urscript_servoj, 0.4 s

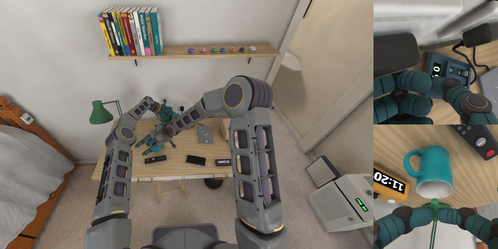R joints -16 48 4 107 -30 -3 -97, 749 204 140, 41 51 -76, -78 62 0, 5, tips 0 -19 208, 37 124 232, 0 14 210, -37 124 232. L joints 12 81 25 33 -7 55 69, 1020 38 53, 24 -59 -77, -28 -80 53, 0, tips 0 0 232, 37 -18 173, 0 -18 174, -37 -18 173. Torso joints 33. Camera 58 -2 987, 69 -3 -72, -5 -100 0
servoj([-0.2859, 0.8364, 0.0713, 1.8731, -0.5242, -0.0487, -1.7017]) # right
rq_move(248) # right
set_thumb([0.000, -0.019, 0.208]) # right
set_index([0.037, 0.124, 0.232]) # right
set_middle([0.000, 0.014, 0.210]) # right
set_ring([-0.037, 0.124, 0.232]) # right
servoj([0.2018, 1.4074, 0.4419, 0.5752, -0.1244, 0.9671, 1.2029]) # left
rq_move(255) # left
set_thumb([0.000, 0.000, 0.232]) # left
set_index([0.037, -0.018, 0.173]) # left
set_middle([0.000, -0.018, 0.174]) # left
set_ring([-0.037, -0.018, 0.173]) # left
set_torso([0.033])

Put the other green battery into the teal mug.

servoj([-0.2794, 0.8608, 0.0689, 1.8653, -0.5311, -0.0615, -1.7042]) # right
rq_move(255) # right
set_thumb([0.000, -0.016, 0.206]) # right
set_index([0.037, 0.138, 0.225]) # right
set_middle([0.000, 0.011, 0.209]) # right
set_ring([-0.037, 0.139, 0.225]) # right
servoj([0.1990, 1.4115, 0.4373, 0.5736, -0.1287, 0.9658, 1.2052]) # left
set_thumb([0.000, -0.002, 0.231]) # left
set_index([0.037, -0.018, 0.174]) # left
set_ring([-0.037, -0.018, 0.174]) # left
